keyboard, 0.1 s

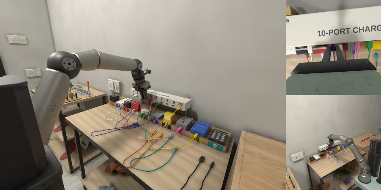R 15 278 800, 24 93 29, 76 0 -65, 17. Base. Camera 423, 1 31 95, 100 -2 0

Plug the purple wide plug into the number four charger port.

> z10
